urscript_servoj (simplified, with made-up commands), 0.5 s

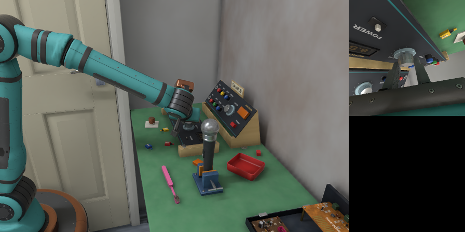R joints -8 8 111 56 58 -102, 717 250 71, 13 73 -67, -98 18 0, 31. Camera 730 -729 571, -7 90 -44, 100 7 -1
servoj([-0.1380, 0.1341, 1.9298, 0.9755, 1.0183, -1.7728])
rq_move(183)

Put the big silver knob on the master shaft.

servoj([-0.1355, 0.1372, 1.9308, 0.9824, 1.0235, -1.7752])
rq_move(148)
